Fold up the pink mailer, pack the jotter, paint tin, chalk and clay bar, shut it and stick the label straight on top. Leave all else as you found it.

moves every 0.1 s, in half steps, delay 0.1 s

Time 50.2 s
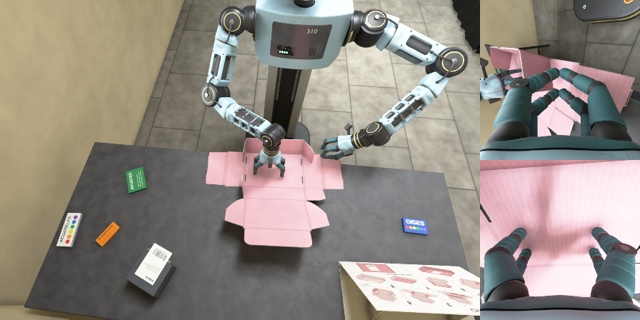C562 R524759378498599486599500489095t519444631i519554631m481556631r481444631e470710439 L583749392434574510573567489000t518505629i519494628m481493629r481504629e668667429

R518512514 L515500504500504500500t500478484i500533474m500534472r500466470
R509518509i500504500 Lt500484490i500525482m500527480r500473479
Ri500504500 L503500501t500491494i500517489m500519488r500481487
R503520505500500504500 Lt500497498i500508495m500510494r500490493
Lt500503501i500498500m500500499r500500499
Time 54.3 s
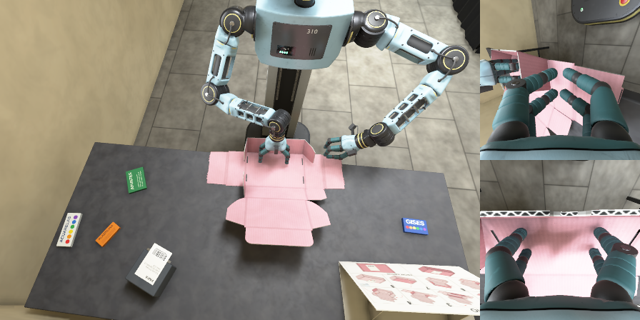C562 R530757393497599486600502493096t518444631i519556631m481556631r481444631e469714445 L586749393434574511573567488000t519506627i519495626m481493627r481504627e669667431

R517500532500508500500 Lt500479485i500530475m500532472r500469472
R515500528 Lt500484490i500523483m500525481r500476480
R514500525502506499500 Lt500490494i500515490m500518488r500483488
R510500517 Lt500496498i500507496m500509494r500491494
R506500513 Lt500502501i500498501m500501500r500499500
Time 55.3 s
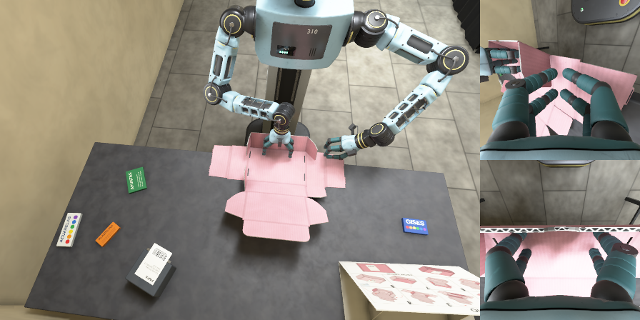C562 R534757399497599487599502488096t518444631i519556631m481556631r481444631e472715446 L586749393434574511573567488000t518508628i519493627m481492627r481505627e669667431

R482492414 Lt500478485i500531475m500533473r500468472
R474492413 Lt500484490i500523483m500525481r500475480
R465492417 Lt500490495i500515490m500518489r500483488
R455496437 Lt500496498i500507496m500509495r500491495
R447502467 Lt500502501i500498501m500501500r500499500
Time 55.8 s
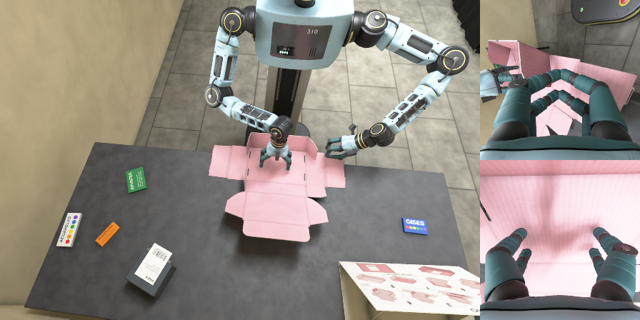C562 R529756383497599487599502488096t518444631i519556631m481556631r481444631e473711439 L586749393434574511573567488000t518505627i519496625m481493626r481503626e669667431

R454510491 Lt500506503i500492504m500494503r500505503
R470518501
R486522502 Lt500496499i500505498m500506497r500494497
R495526503 Lt500481489i500526483m500526482r500475482
R499522503 Lt500471479i500539466m500539466r500463465
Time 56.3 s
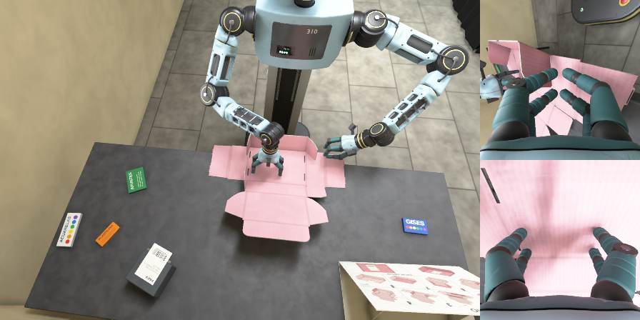C562 R522758379497599487599501488096t518444631i519556631m481556631r481444631e469710440 L585749393434574511573567488004t518510629i519490628m481490628r481506628e669667431

Lt500478484i500531474m500533473r500468472
R499518503 Lt500484490i500523483m500526482r500476481
Rt501500500 Lt500490494i500516490m500518489r500483488
Lt500496498i500507496m500509495r500491495
R497518504i500501501 Lt500502501i500498501m500501500r500500501
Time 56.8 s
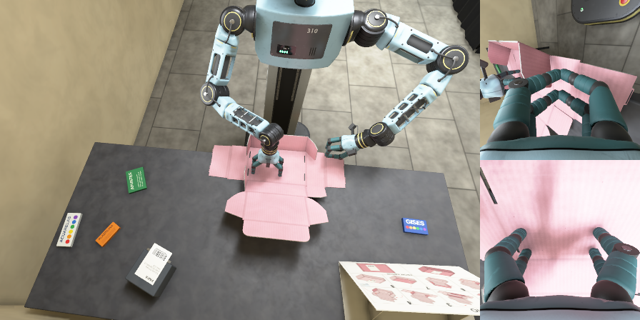C562 R522759379498599487599501488096t518444631i519556630m481556631r481444631e469710440 L586749393434574511573567488000t518505627i519496625m481493626r481503626e669667431

Lt500506503i500492504m500495503r500506503
L494498501m500495503
Ri500501501 L472492502499498498500t500497499i500503499m500504498r500496498e492494484
L447488505499494498500t500482490i500525484m500525484r500475483
Ri500501501 L432488505500492500500t500471481i500538469m500538468r500463467
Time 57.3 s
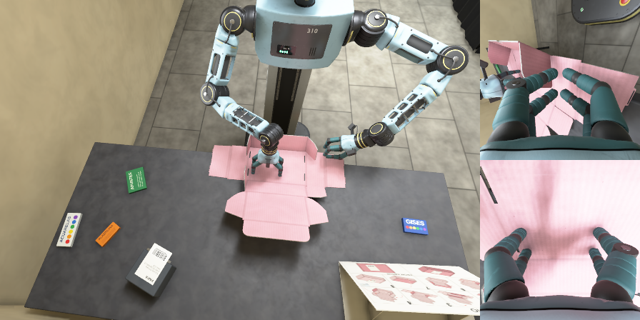C562 R522759378498599487599500488096t518444631i519556631m481556631r481444631e469710440 L584749393434574511573567488004t518510629i519490628m481490628r481507628e668667430

L427492505500492500500t500477484i500532473m500533472r500467471
L433502498t500483489i500524482m500526480r500475480
Rt501500500 L437512492t500489494i500516489m500518488r500482488
L441518488500498500500t500495498i500508495m500510494r500490494
L442522490t500501501i500499501m500501500r500499500
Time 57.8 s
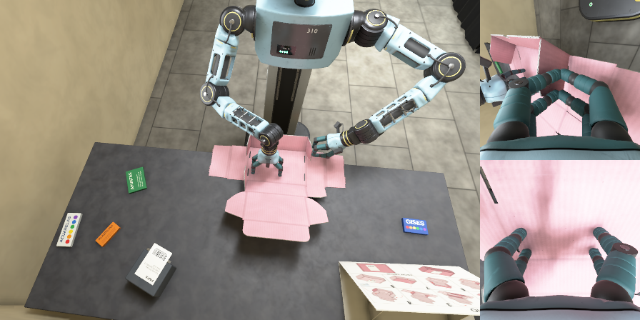C562 R521759378498599487599500488096t519444631i519556631m481556631r481444631e469710440 L569749393434575508574567491000t518506627i519495625m481493626r481503626e661668420

R500518504497502504500 L444520493t500506503i500492503m500495503r500506503e459510455
L444516498
L449514504
L454514510t500489494i500514493m500517491r500483491
Rt501500501 L461510516t500476485i500531478m500534475r500467475
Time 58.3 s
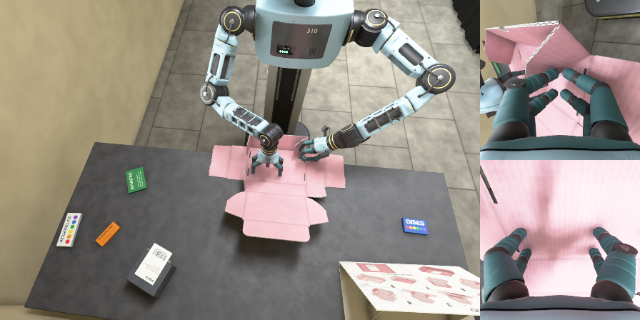C562 R521759378499599487599500488096t519444631i519556631m481556631r481444631e469710440 L558753392434574508574567491005t518511630i519490627m481489629r481508628e653671412

L466508518t500472480i500537469m500537467r500463466
L474508521t500478486i500529478m500532475r500469474
L481508520t500475484i500532475m500535471r500466470
L487506515t500474482i500533472m500537468r500464468
L498502505t500473482i500534472m500538468r500463468
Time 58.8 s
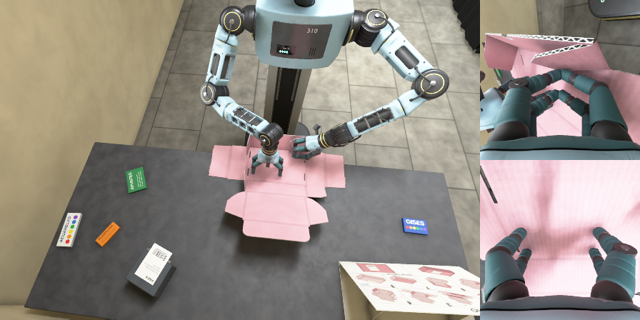C562 R522759378498599487599500488096t519444631i519556631m481556631r481444631e469710440 L552754396434574507574567491000t518505627i519497625m481494627r481503626e649671409

L518488483
L542474463i500534472r500463467
L570468461t501475484i500532475m500536471r500465470
L582470473t501480488i500526482m500530478r500471478
L563480488t500486492i500518488m500523485r500479485e540486539
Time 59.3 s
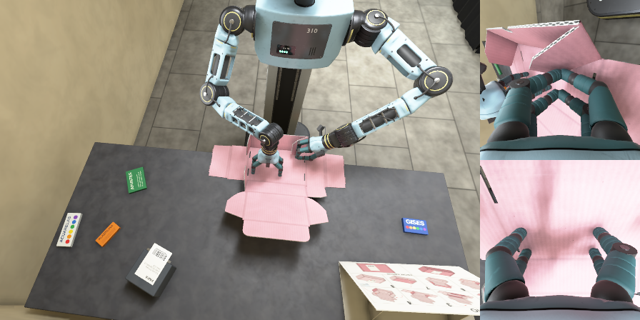C562 R522759378498599487599500488096t519444631i519556631m481556631r481444631e469710440 L557752392434575507574567491000t518506628i519497626m481493628r481502627e654670412

L533490495t500492496i500510494m500514492r500487492
Rt500501500 Lt500498500i500501500m500505498r500496498
Ri500502500 Lt500503502i500494503m500497501r500503501
Lt500503501r500503501
hold
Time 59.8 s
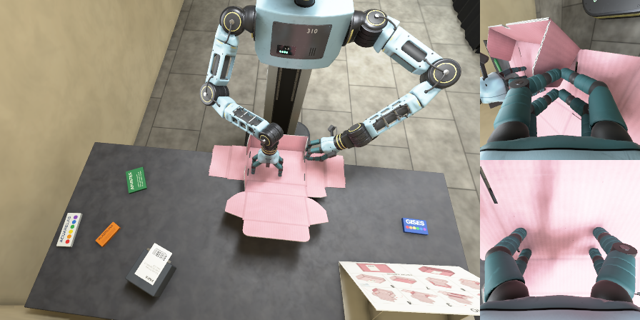C562 R522759379498599487599500488096t518444631i519556631m481556631r481444631e469710440 L566749390434574507574567491000t519508630i519494627m481492629r481505628e659668417

Rt501500500 Lt500487493i500517490m500519489r500482489
Lt500475484i500533475m500535474r500466473
Lt500473480i500536467m500538466r500463465
Lt500480487i500528477m500531476r500470475
L500500500t500486491i500521485m500523483r500477483
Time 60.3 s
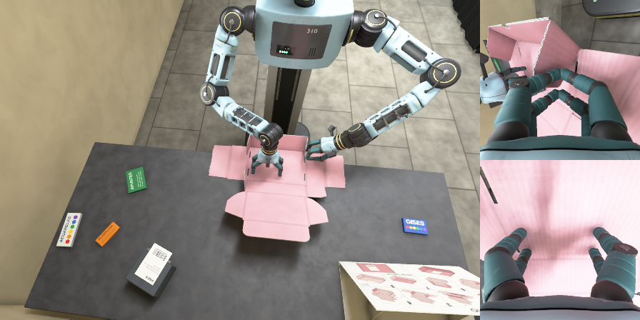C562 R522759379498599487599500488096t518444631i519556631m481556631r481444631e469710440 L566749390434574507574567491000t519505627i519496626m481494627r481503627e659668417

Lt500492495i500513492m500515490r500485490
Lt500498499i500504497m500506496r500494496
Lt500504502i500494502m500497501r500504501
Lt500505503i500493503m500496502r500505502
Rt501501500 Lm500496502
Lt500495497i500507497m500509496r500492496
